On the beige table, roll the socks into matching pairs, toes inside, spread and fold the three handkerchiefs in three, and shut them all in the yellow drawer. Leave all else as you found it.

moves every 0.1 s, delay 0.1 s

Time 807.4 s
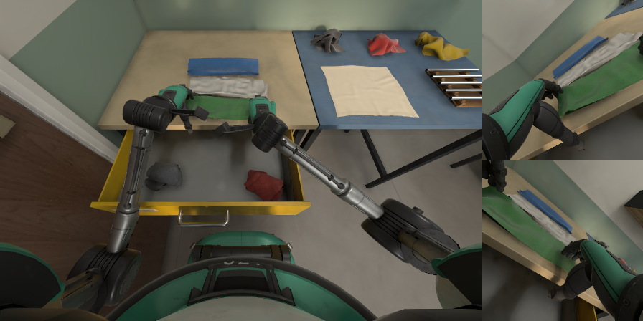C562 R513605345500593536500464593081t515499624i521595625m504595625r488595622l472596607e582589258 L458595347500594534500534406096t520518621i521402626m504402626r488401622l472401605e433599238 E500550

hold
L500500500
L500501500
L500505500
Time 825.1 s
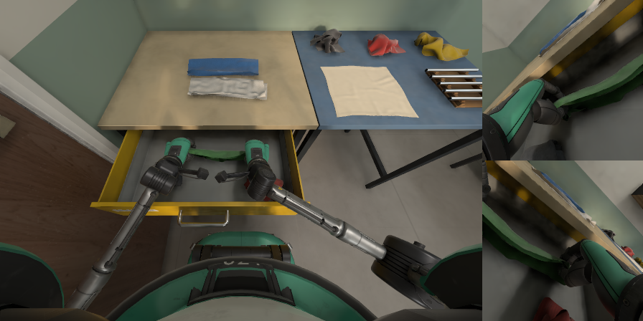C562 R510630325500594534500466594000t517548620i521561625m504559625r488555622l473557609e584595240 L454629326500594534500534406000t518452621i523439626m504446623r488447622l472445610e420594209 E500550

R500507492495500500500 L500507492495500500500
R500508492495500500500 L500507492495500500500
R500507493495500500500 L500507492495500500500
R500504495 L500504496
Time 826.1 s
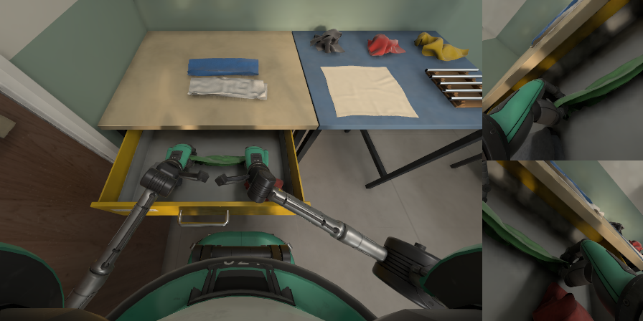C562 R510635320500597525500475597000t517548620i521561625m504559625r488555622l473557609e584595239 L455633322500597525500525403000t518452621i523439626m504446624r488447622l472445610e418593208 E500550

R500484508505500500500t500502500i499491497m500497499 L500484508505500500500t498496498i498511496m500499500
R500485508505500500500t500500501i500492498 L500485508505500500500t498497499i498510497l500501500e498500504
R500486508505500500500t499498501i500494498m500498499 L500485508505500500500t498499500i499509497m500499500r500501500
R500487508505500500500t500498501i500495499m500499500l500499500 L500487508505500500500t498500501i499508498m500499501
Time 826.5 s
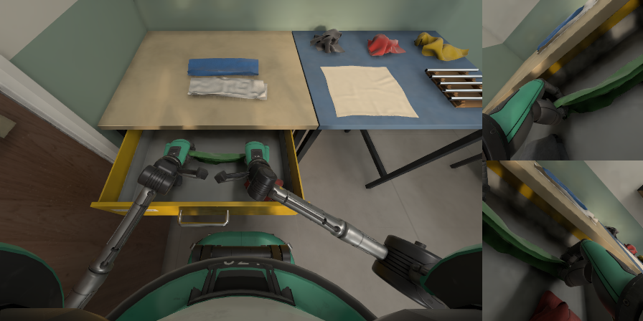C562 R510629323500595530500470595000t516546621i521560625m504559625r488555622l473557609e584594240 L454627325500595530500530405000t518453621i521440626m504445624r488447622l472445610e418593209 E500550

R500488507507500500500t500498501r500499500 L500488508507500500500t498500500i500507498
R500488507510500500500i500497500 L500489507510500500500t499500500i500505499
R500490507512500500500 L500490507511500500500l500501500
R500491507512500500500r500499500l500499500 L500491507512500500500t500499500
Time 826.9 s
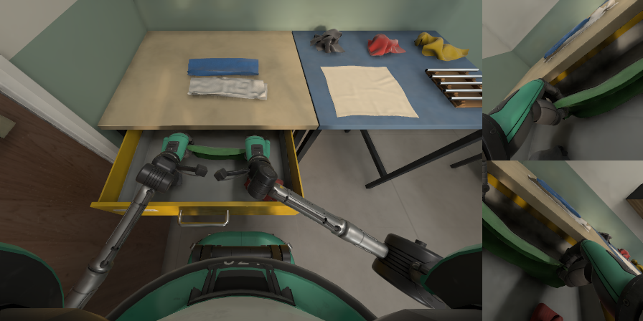C562 R510624326500592540500460592000t516542623i521557625m504558625r488554622l473556609e585594241 L455622328500592540500540408000t516456623i521443626m504444625r488448622l472445610e419593209 E500550

R500492507511500500500e503498501 L500492508512500500500t500499500
R500493507511500500500m500499500 L500493507511500500500
R500495505 L500495504507500500500
R500498502503500500500t499500500
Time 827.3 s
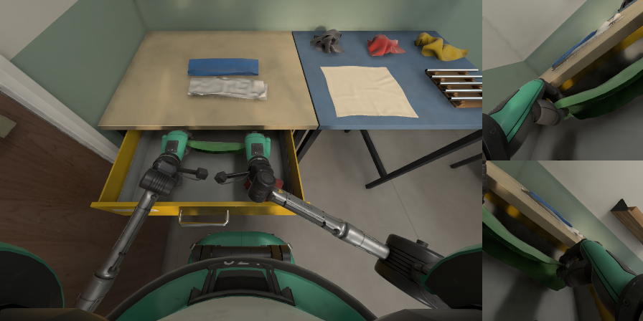C562 R510620330500584554500446584000t516542623i521557625m504558625r488553622l473555609e585594241 L454619332500584554500554416000t515457623i521443626m504444625r488448622l472446610e424594206 E500550

L500500500r500501500
R500500500
Rr500499500
Lt500499500
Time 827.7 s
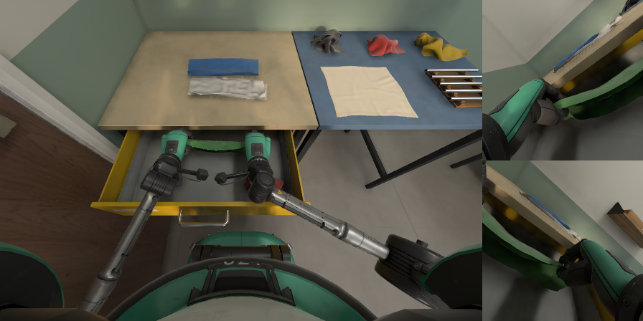C562 R510620330500583556500444583000t515542623i521556625m504557625r488553622l473555609e585594241 L455618332500583556500556417000t515457623i521444626m504444625r488449622l472446610e425595205 E500550

hold
hold
hold
Ll500501500
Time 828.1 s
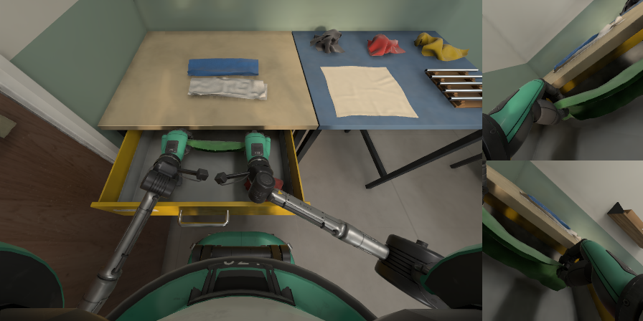C562 R510620330500583556500444583000t515542623i521556625m504557625r488552622l473555609e585594241 L455618332500583556500556417000t515458624i521444625m504444625r488449622l472446610e425595205 E500550

Lt500498499
hold
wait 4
R500503503 L500503503
R500506506499500500500 L500506506
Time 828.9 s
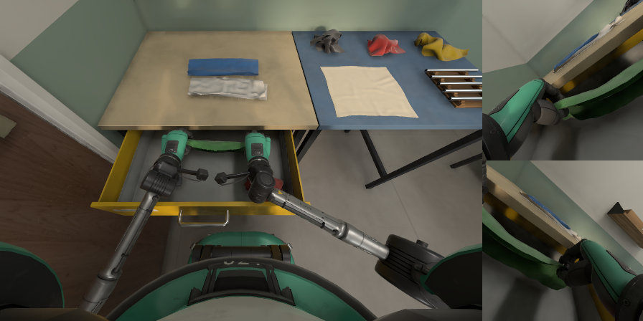C562 R510620330500583556500444583000t515542623i521556625m504557625r488552622l473555609e585594241 L455618332500583556500556417000t515458623i521444625m504444625r488449622l472447610e425595205 E500550

R500508507 L500507507499500500500
R500507505 L500508507
R500508504499500500500 L500510507
R500507503 L500511506497500500500
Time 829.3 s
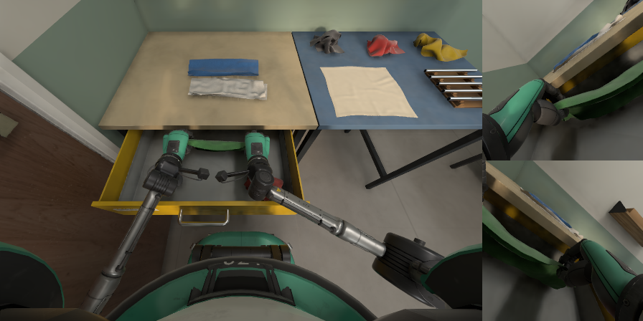C562 R510623333500583556500444583000t515542623i521556625m504557625r488552622l473555609e584594242 L455620334500582557500557418000t515458624i521444625m504447624r488449622l472447610e427595207 E500550

R500507501498500501500 L499511505495500500500
R500506498497500500500 L500507501495501500500
R500504494497500500500 L500504495496501500500
R499503492497500500500 L500503493496500500500
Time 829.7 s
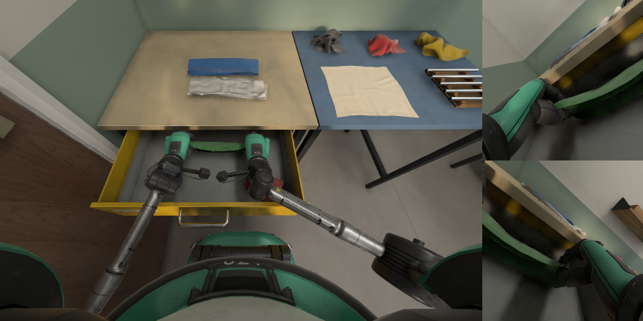C562 R510625332500585553500447585000t515542623i521556625m504557625r488552622l473555609e584594241 L454624334500584554500554416000t515458623i521444625m504445625r488449622l472447610e426596207 E500550

R500503492496500500500 L500503492495500500500
R500503493494500500500 L500503492494500500500
R500503492493500500500 L500503492494500500500
R500503491494500500500 L500503491494500500500
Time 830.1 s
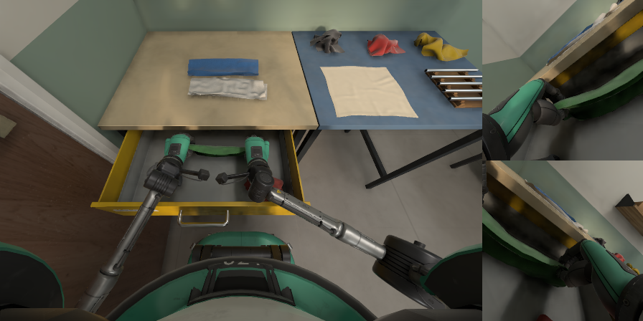C562 R510627329500588548500452588000t515542623i521556625m504557625r488552622l473555609e584594240 L454625331500588548500548412000t515458623i521444625m504444625r488449622l472447610e424595207 E500550

R500502490494500500500 L500502490494500500500
R500502490494500500500 L500502490494500500500
R500501494 L500501494496500500500
hold
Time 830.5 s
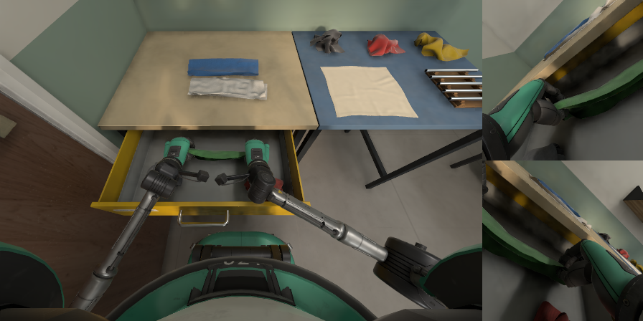C562 R510628325500592540500460592000t515542623i521556625m504557625r488552622l473555609e585595239 L455626327500591541500541409000t515458623i521444625m504444625r488449622l472447610e421594206 E500550

hold
hold
hold
R500500498498500500500 L500500497498500500500e494498502
R500501496496500500500 L500501495496500500500
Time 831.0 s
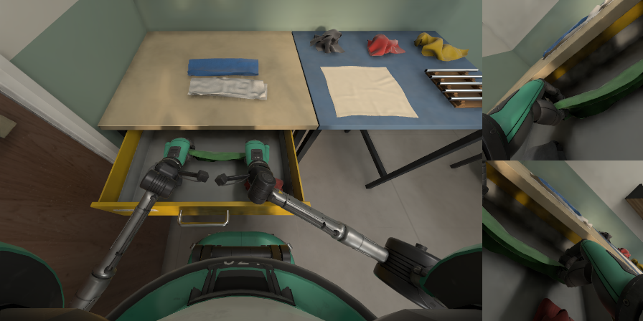C562 R510629325500592539500461592000t515542623i521556625m504557625r488552622l473555609e585595239 L455627326500592539500539408000t515458623i521444625m504444625r488449622l472447610e421593206 E500550

R500501495495500500500 L500502493495500500500
R500501495495500500500 L500502493495500500500
R500501495495500500500 L500502493495500500500
R500501494495500500500 L500502494495500500500
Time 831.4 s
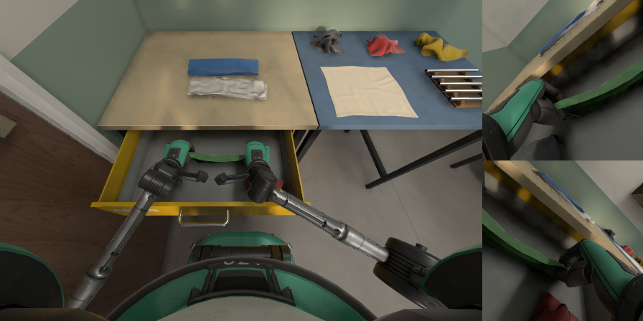C562 R510629322500594533500467594000t515542623i521556625m504557625r488552622l473555609e585595239 L455628324500594533500533406000t515458623i521444625m504444625r488449622l472447610e418593207 E500550

R500501494495499500500e502499504 L500502494495500500500
R500501495495500500500 L500501494495500500500
L500501496
R500500499 L500500498
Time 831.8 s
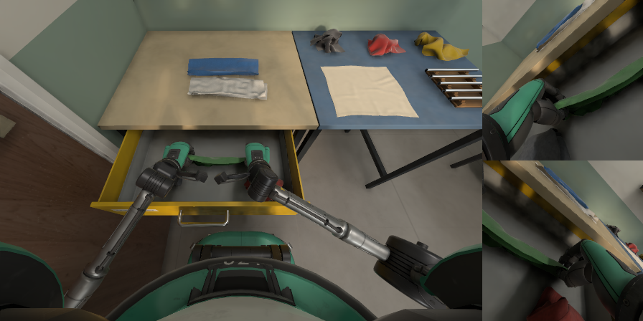C562 R510630320500596526500474596000t515542623i521556625m504557625r488552622l473555609e585594240 L455628321500596527500527404000t515458623i521444625m504444625r488449622l472447610e417592207 E500550

L500500499
hold
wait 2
R500502497499500500500 L500501497499500500500
R500503495498500500500 L500503495498500500500
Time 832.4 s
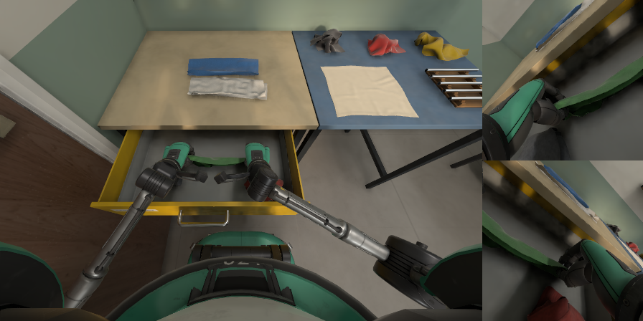C562 R510630320500597526500474597000t515542623i521556625m504557625r488552622l473555609e585594240 L455628321500596526500526404000t515458623i521444625m504444625r488449622l472447610e417592207 E500550

R500504494497500500500 L500504494497500500500
R500504495 L500505494497500500500
R500505496498500500500 L500505495
R500505496497499500500 L500505496498500500500
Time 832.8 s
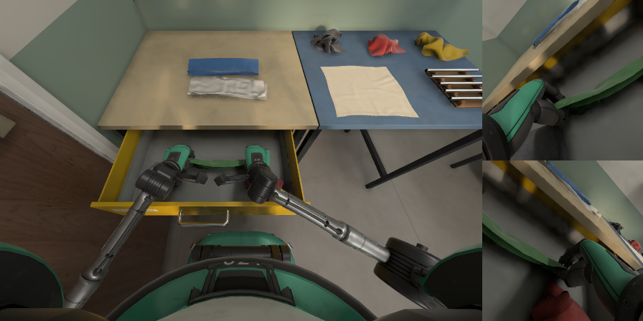C562 R510632317500597523500477597000t515542623i521556625m504557625r488552622l473555609e585594239 L455630318500597523500523403000t515458623i521444625m504444625r488449622l472447610e417592207 E500550

R500505497497500500500 L500505497497500500500
R500505497497500500500 L500505497497500500500
R500506498 L500506497497500500500
R500505498498500500500 L500505498
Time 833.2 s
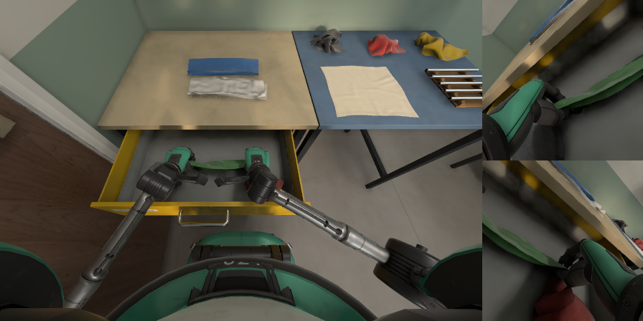C562 R510634316500598519500481598000t515542623i521556625m504557625r488552622l473555609e585595239 L455633316500598519500519402000t515458623i521444625m504444625r488449622l472447610e416592207 E500550

R500504499 L500503499499500500500
hold
R500500500
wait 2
Rt500499501r500501500l500501500 Lt500499500r500498500l500498500
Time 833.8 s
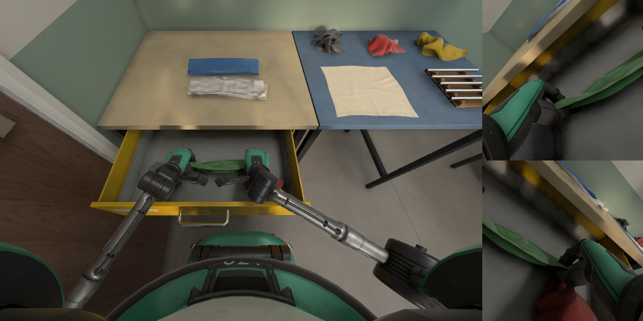C562 R510635316500598518500482598000t515542623i521556625m504557625r488552622l473555609e584595238 L455634316500598518500518402000t515458623i521444625m504444625r488449622l472447610e416592207 E500550

Rt500495501i500502500m500501500r500505500l500505500 Lt500504501i500499500m500499501r499495500l500495500
R500499500499500500500t500493501i500504500m500503500r500508500l500506500 L500499500499500500500t500508501i500496500m500496501r500493500l500494500
R500498500i500503500m500502500l500506500 L500498499t500506500i500498500m500498500r500494500l500495500
Rt500493500i500505500m500505500r500507500l500507500 L500498499t500508500i500494500m500494500r500492500l499492500
R500498500t500496500i500503500m500502500r500503500l500504500 L500498498t500503500i500498500m500499500r500497500l500496500
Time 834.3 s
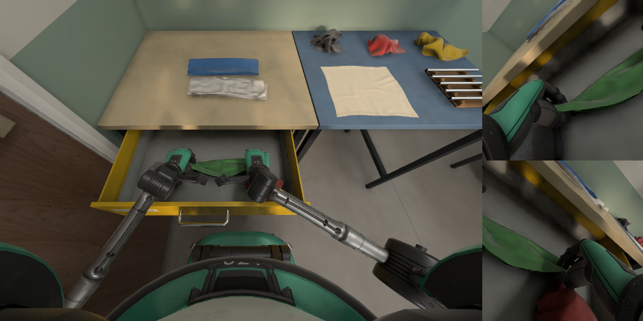C562 R510635316500599517500483599009t515535624i521559625m504560625r488559622l473561609e584595239 L455633316500599517500517401008t515464624i521442625m504441625r488442622l472442610e416592207 E500550

R500497500t500494500i500506500m500506500r500506500l500506500 L500498498t500507500i500493500m500494500r500493500l500493500
R500497500499500500500t500497500i500503500m500503500r500503500l500502500 L500498498499500500500t500502500i500498500m500498500r500498500l500497500
R500497500t500494500i500506500m500506500r500506500l500506500 L500498498t500507500i500493500m500493500r500493500l500492500
R500497500t500497500i500503500m500502500r500503500l500503500 L500497498t500502500i500498500m500498500r500498500l500497500
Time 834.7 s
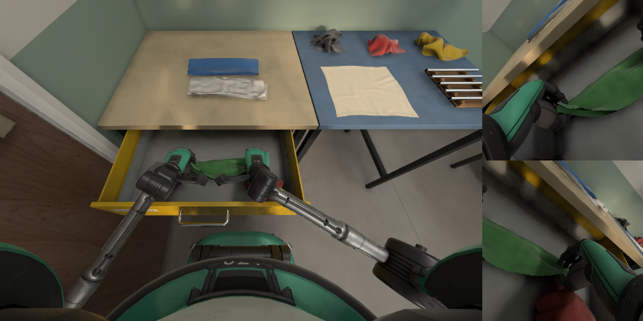C562 R510634316500599516500484599020t515529624i521564625m504565625r488565622l473567609e584595239 L455633315500599516500516401019t515470624i521436625m504436625r488436622l472434610e416591207 E500550

R500496500499500500500t500495500i500505500m500505500r500505500l500505500 L499497497498500500500t500506500i500494500m500494500r500494500l500494500
R500495499497500500500m500503500r500502500 L500497496497500500500t500502500i500498500m500498500r500498500l500499500
R499494498497500500500t500495500i500504500m500505500r500504500l500504500 L500496496496500500500t500506500i500495500m500495500r500495500l500495500
R498493496497500500500m500503500 L501495495496500500500t500503500i500498500m500498500r500498500l500498500
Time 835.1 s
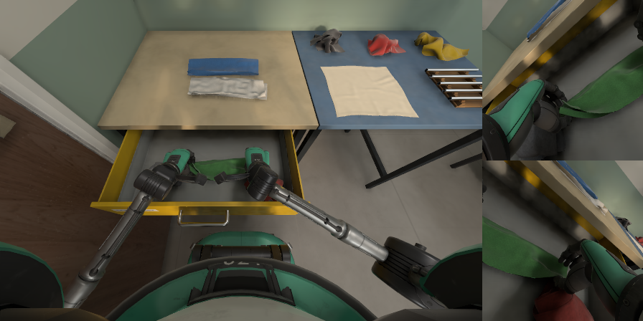C562 R510633315500599514500486599030t515525624i521570625m504570625r488570622l472572609e584595240 L454632314500599514500514401029t515475624i521431625m504431625r488431622l472428610e415591207 E500550

R498492495497500499500t500496500i500504500m500503500r500504500l500504500 L500495493496500500500t500505500i500495500m500495500r500495500l500495500
R498492495497500500500 L500495492496500500500r500497500
R499495497497500500500 L500497495497500500500
hold
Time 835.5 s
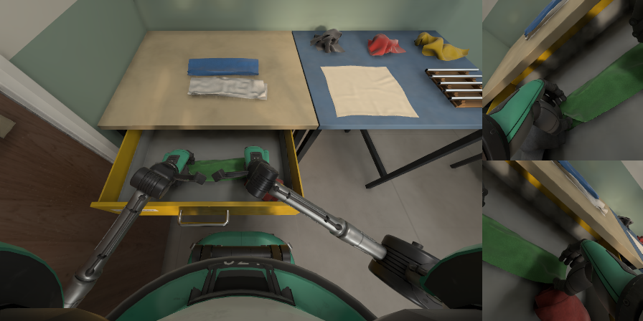C562 R510630314500599510500490599038t515520624i521574625m504573625r488574622l472576609e583595240 L455630311500600508500508400038t515479624i521426625m504427625r488426622l472424610e415591207 E500550

L500500500
hold
Rm501501500 L500499499r500499500
R500497498 L500498496
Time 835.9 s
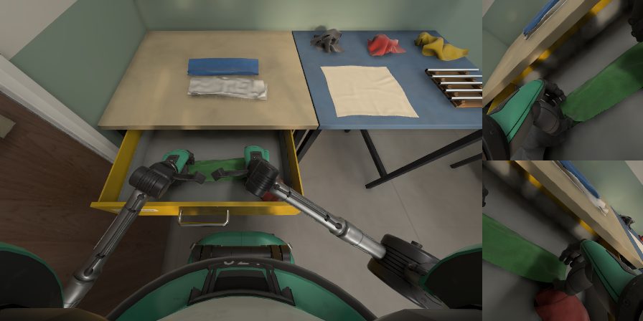C562 R509629313500600508500492600039t515520624i521574625m504574625r488575622l472577609e583595240 L455630311500600507500507400040t515480624i521426625m504426625r488426622l472423610e415591207 E500550

R500495497t500499500i500501500m500501500r500501500l500501500 L500497494499500500500t500501500i500499500m500499500l500499500
R500492497 L500494494
R500490498t500498500i500501500m500502500r500502500l500502500 L500492496499500500500t500502500m500499500r500499500l500498500
R500487500501500500500l500501500 L500489500500500500500m500499500
